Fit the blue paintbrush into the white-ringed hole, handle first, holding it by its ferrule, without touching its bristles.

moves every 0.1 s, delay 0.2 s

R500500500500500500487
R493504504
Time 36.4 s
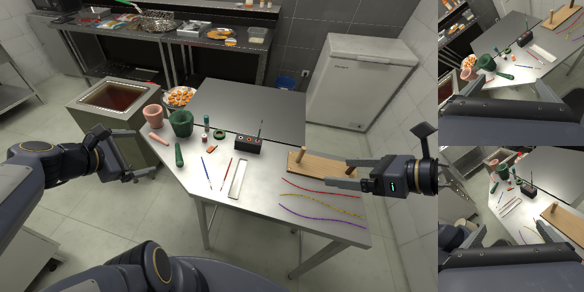C548 R573597320443563552577520561110e579534221 L447601339546559566554541426110e449536234

R482510511500500500474
R471517518499496498500
R465523524498491496466
R462526526498489494500
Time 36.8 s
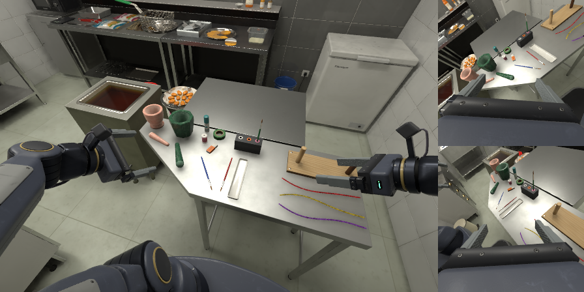C548 R568600324442563552577520561097e580534223 L447601340546559566554541426110e449536234

R461526526498489493482
R459525523499491494500 L499499499
R458525521500495494486
R457525519500500494500
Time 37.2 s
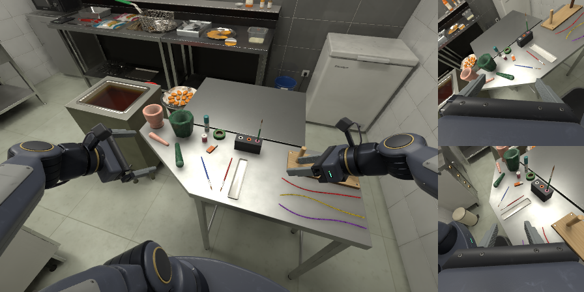C548 R551611335441570540568516572058e586535239 L447601339546559566554541426110e449536234

R455526517501503495487 L500500499
R456525514502506496500
R456525512502508497492
R454526511503511497500
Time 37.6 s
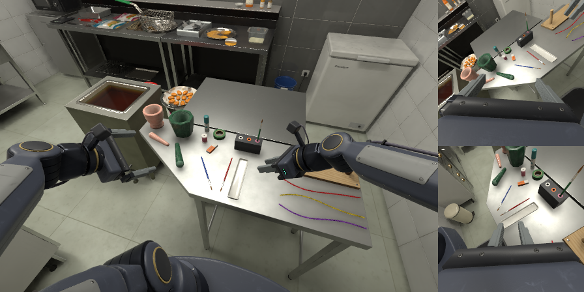C548 R532623343447574540569511572031e586537255 L447601339546559566554541426110e449536234

R456526510503513497500
R457526509503515498500
R458528508503517498500
R462527508503517498500
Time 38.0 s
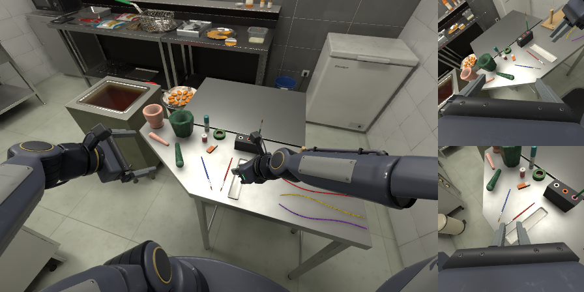C548 R512635348457575550580505560023e571537268 L447601339546559566554541426110e449536234

R466527508504517498500
R473527508503515499500e435517505
R478528507502512499500e450521510
R486526508501508500500e469520514
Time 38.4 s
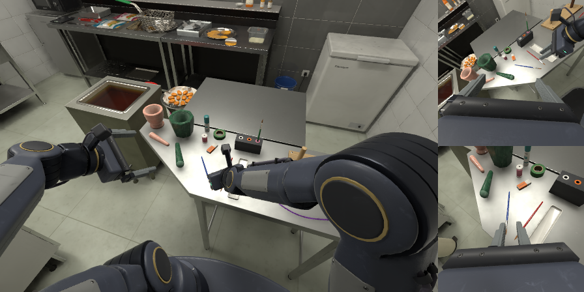C548 R497647351473574562592501539023e540540274 L447601339546559566554541426110e449536234

R492523507
R497516504501501500500
R499507501
hold
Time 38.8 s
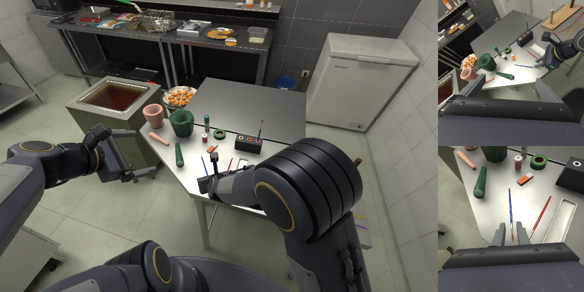C548 R491658355479573565595500530023e525548280 L447601339546559566554541426110e449536234

R501499499
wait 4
R501499499
R502498498
hold
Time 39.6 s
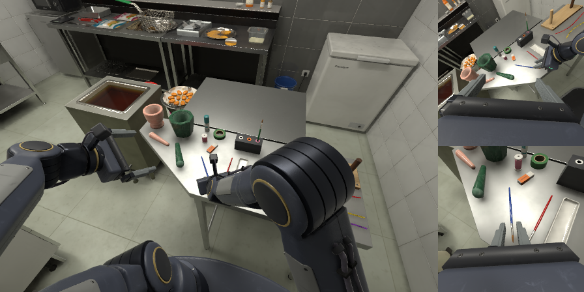C548 R491659355479573565595500530023e524549282 L447601339546559566554541426110e449536234

R501499499
hold
hold
R500506501
R499513503
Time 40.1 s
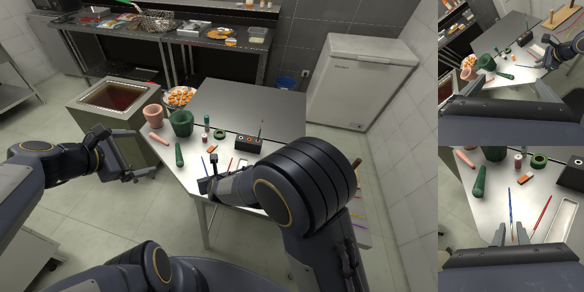C548 R491658355479573565595500530023e525549281 L447601339546559566554541426110e449536234

R499516504
R500514504
R499511503500500501500
R500508502
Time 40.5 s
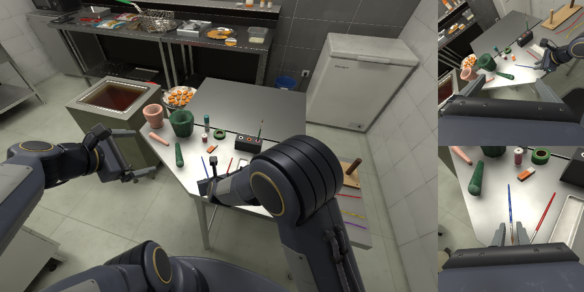C548 R490664356480573565595500530023e525552286 L447601339546559566554541426110e449536234

hold
hold
hold
R501500500500500500477
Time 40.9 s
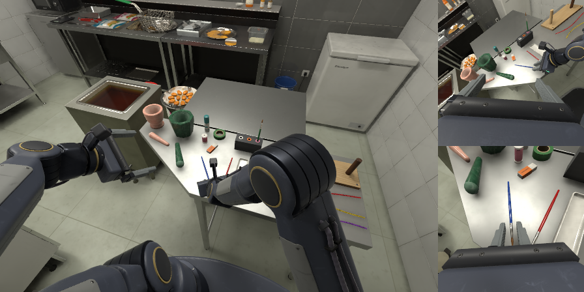C548 R490667357479573565595501530023e525555290 L447601339546559566554541426110e449536234

hold
hold
hold
hold
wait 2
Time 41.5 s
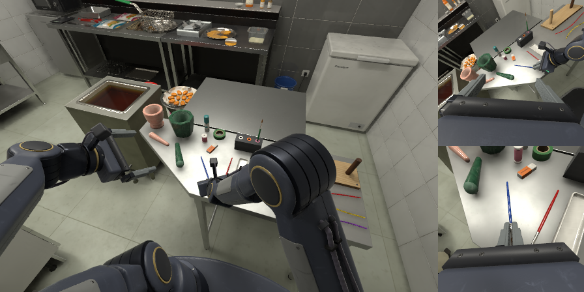C548 R490667358479573565595501530005e525555290 L447601339546559566554541426110e449536234

hold
R501488499500498498500
R501476499501496496500
R502473500503493493500
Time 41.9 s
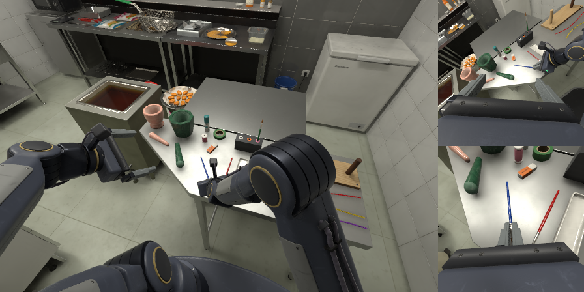C548 R490667357479573565595500530005e525555290 L447601339546559566554540426110e449536234

R504477501504489490500
R505481502504487488500
R507483503504487487500
R508483505505487487500
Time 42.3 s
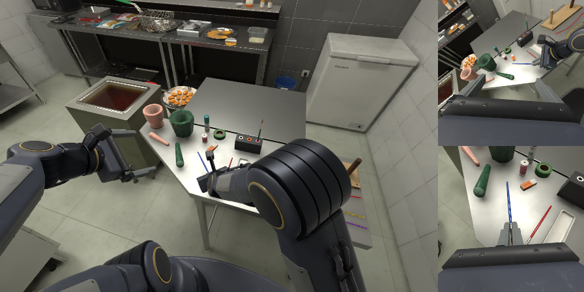C548 R491656358479573566590487542005e523549281 L447601339546559566554541426110e449536234

R510484506505487487500
R511485507504487488500
R512484508504487488500
R513484509504487487500
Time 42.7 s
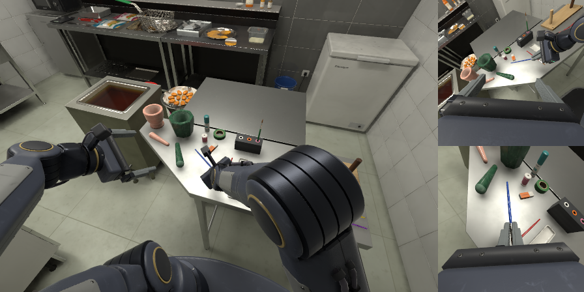C548 R494650360481572566575468557005e522547275 L447601339546559566554541426110e449536234

R514484509504487487500
R515485510504487488500
R516485511504488488500
R516486512504488487500
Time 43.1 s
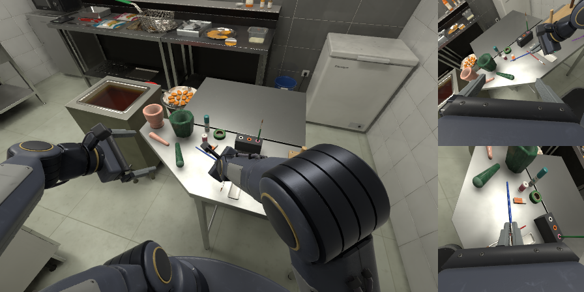C548 R500643365481572567555451568005e525544274 L447601339546559566554541426110e449536234

R517486513504487487500
R517486514504487488500
R517486515504487488500
R517487514504487487500
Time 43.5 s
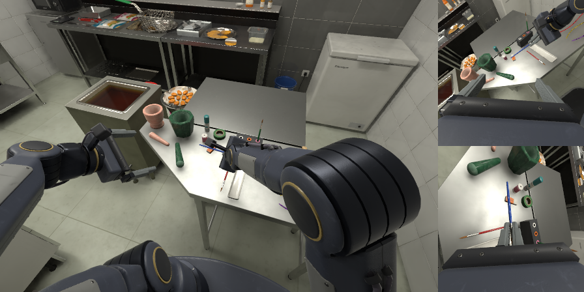C548 R507637371482572567530439573005e531542275 L447601339546559566554541426110e449536234

R516488514504488487500
R515488515504488487500
R513488514503487488500
R512487514503487488500
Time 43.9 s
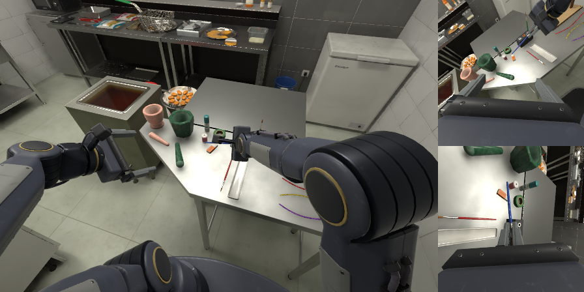C548 R514632377483571568503431572005e538542277 L447601339546559566554541426110e449536234

R512488514504488487500e516501507
R511489513504487487500e515502507
R510488513504487488500e514502507
R509488513503487487500e513503507
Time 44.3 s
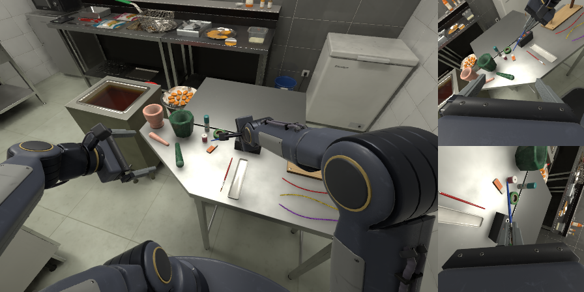C548 R518627384484571569476430567005e544542280 L447601339546559566554541426110e449537234

R509488513503488487500
R507489513504488487500
R506489513504488487500
R505490512503488487500
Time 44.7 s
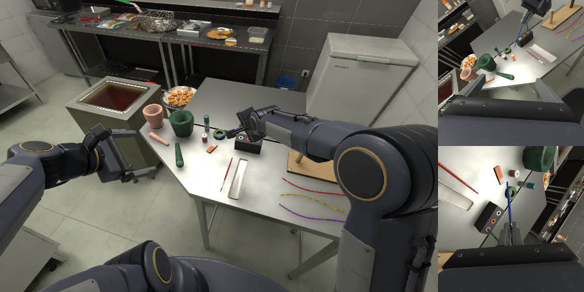C548 R522622390484571569450434556005e550543283 L447601339546559566554540426110e449536234

R504490512503487487500
R503490511504487487500
R503491510504487487500
R502491508503488487500
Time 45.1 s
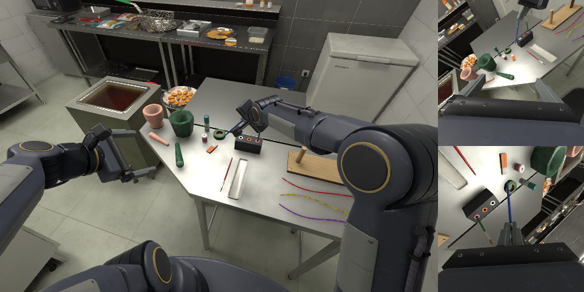C548 R524618396485570569428444541005e553545286 L447601339546559566554541426110e449536234

R502492508503488487500
R500493507503487487500
R500495506503488487500
R500495505504488487500
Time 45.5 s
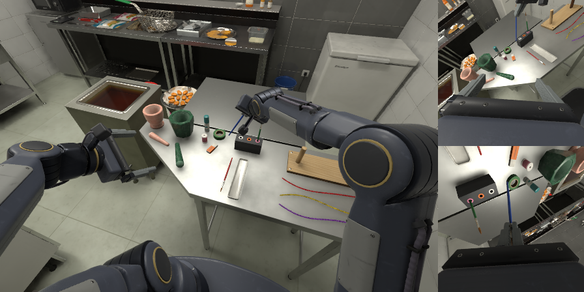C548 R525615401486570570412458524005e556547289 L447601339546559566554541426110e449536234

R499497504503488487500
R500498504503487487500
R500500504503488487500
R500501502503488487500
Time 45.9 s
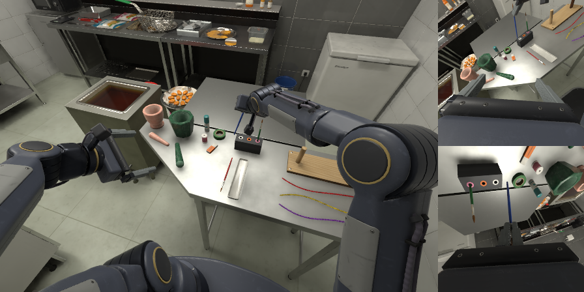C548 R524614403486570570403477504005e557549291 L447601339546559566554541426110e449536234

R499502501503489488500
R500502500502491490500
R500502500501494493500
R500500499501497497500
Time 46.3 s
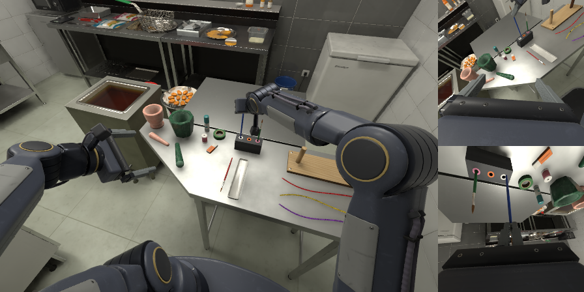C548 R524615405487569571401495487005e558551292 L447601339546559566554541426110e449536234

hold
hold
hold
R501498500505500501500
R502496501510500503500
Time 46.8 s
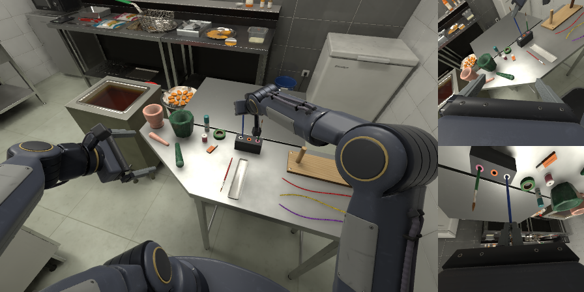C548 R524615405487569571402500482005e558551293 L447601339546559566554541426110e449536234

R503498500510500504500
R502500499508500503500
R501500499505500501500
hold
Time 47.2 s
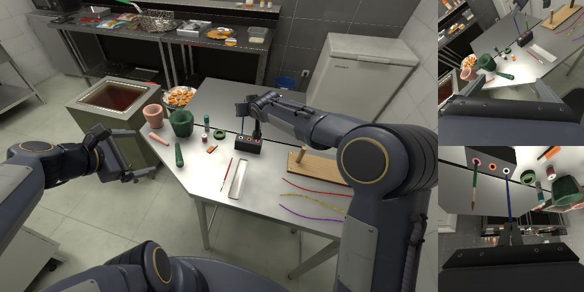C548 R524614405485561578402498482005e557549291 L447601339546559566554541426110e449536234

hold
hold
R501504501
R501508502
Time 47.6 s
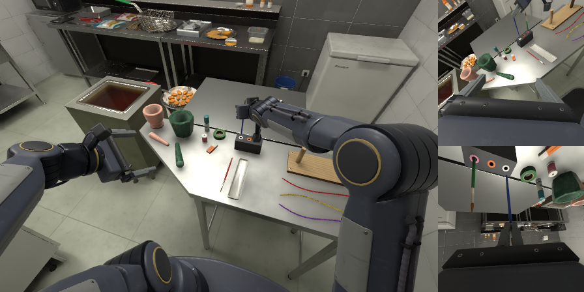C548 R524615405484557581402498482005e555548290 L447601339546559566554541426110e449536234

R501510501
R501509500
R501508499
R500508499
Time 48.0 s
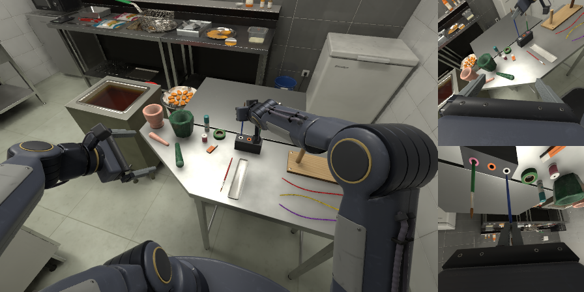C548 R525618406484557581402498482005e554550291 L447601339546559566554540426110e449536234

R500509499
R500513498
R501519497
R501525497
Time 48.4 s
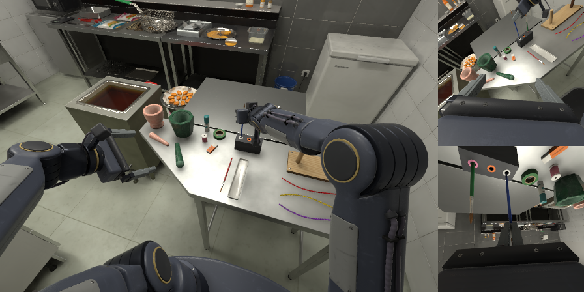C548 R525620407484555582402498482005e552551293 L447601339546559566554541426110e449537234

R500525498
R500524498
R501523497
R501522497497500500500
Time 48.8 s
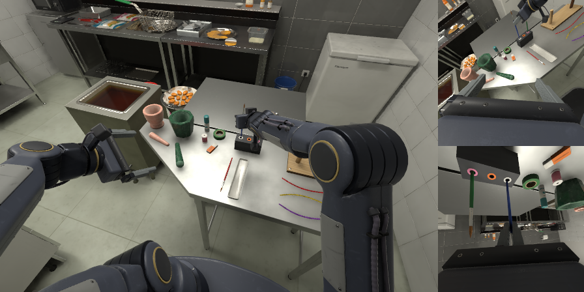C548 R525626407484555582402498482006e548552294 L447601339546559566554541426110e449536234

R501517498
hold
hold
R501509497
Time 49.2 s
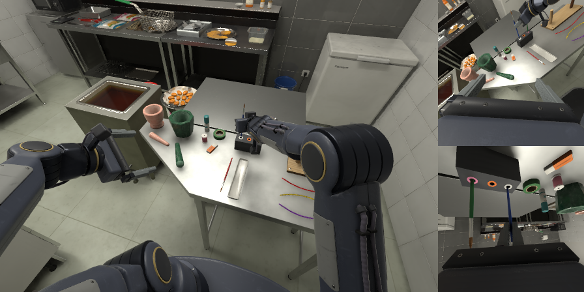C548 R525630407484555582402498482006e545554296 L447601339546559566554541426110e449536234

R501508497
R500502497
R500494497
R501486498
R501481499
R500487499
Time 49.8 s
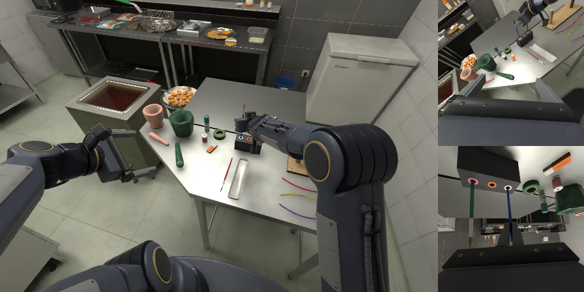C548 R525630406484557581402498482006e547553295 L447601339546559566554540426110e449536234

hold
hold
hold
hold
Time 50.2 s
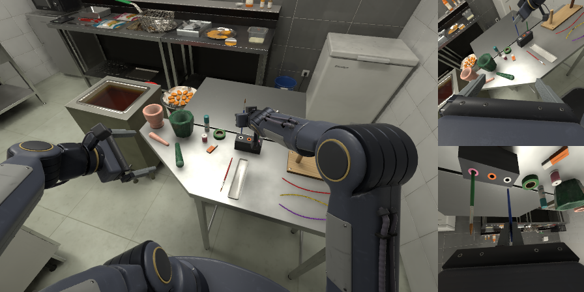C548 R525625407484557581402498482006e550552294 L447601339546559566554541426110e449536234

hold
hold
R500499498
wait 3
R500499498499502503500
R499500497498504506500
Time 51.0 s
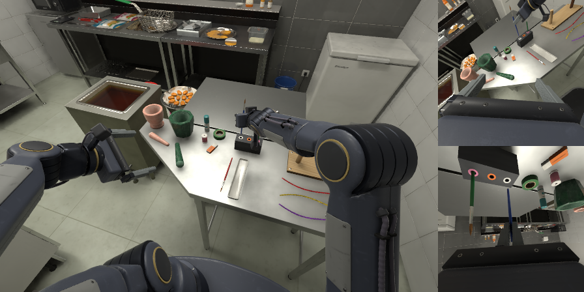C548 R524625406484557581402498482006e550552293 L447601339546559566554541426110e449536234

R498500496497507510500
R496500495496509513500
R496501495495510514500
R497502494495510514500
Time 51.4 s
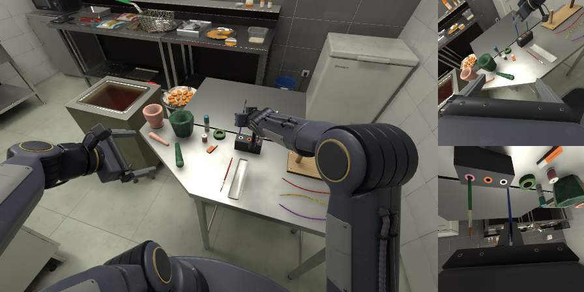C548 R524625406484558580401489488006e550551293 L447601339546559566554541426110e449536234

R496502494495510514500
R496503493495511514500
R496504492495511514500
R497504491495511514500
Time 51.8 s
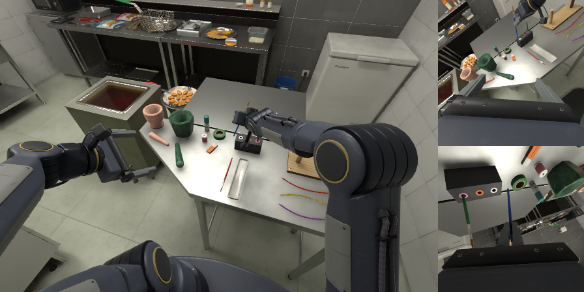C548 R522626404484561578405468505006e549551293 L447601339546559566554540426110e449536234

R497505490494511514500
R496505490494511514500
R495505490495511513500
R495506488495511513500
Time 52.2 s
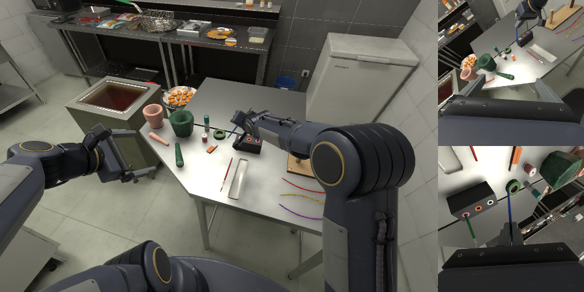C548 R520629401483564575417450524006e547550292 L447601339546559566554541426110e449536234

R494507487495512513500
R494506488495512513500
R493507487495512513500
R492507486495512514500
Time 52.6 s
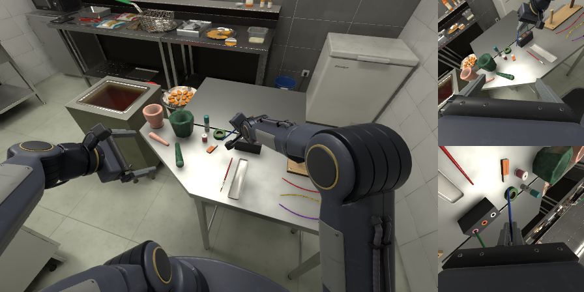C548 R518631396483566573434438541006e544549290 L447601339546559566554541426110e449536234

R491507487495512513500
R492507487494512512500
R490508486494512513500
R490508487495512513500
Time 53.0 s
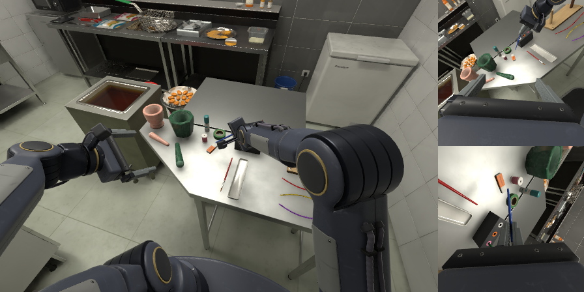C548 R514635391483568571456430557006e540549288 L447601339546559566554541426110e449536234

R489508487495513512500
R488508486494513512500
R488507486494513512500
R488507487495513512500
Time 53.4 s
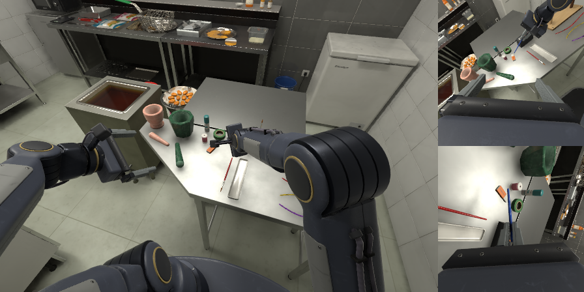C548 R510639386483571568481430569006e534548286 L447601339546559566554541426110e449536234

R487507487495513512500
R486507486495513512500
R485507486495514512500
R485508487494514511500
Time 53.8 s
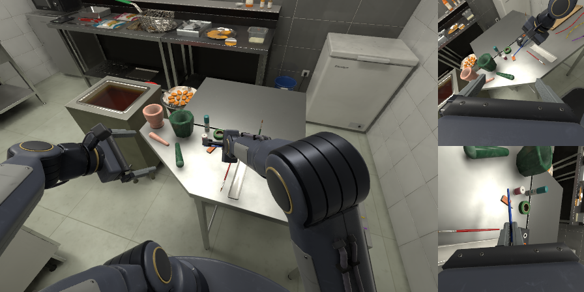C548 R504642380483574565508435576006e528549283 L447601339546559566554541426110e449536234

R485509487494513511500
R486508488495513511500
R487509489495514511500e488504496
R487509489495514511500e488505496
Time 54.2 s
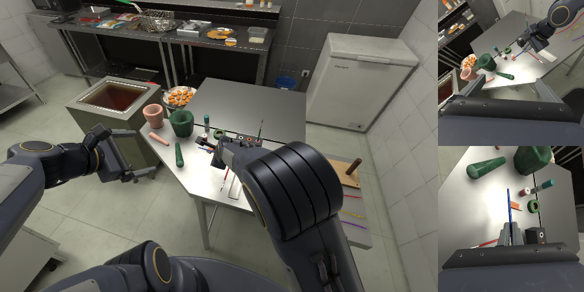C548 R497646375483576562534445576006e521550280 L447601339546559566554540426110e449536234

R488509490495514511500e487506496
R490509491495514511500e486506496
R491509492495514511500
R493509493495514510500
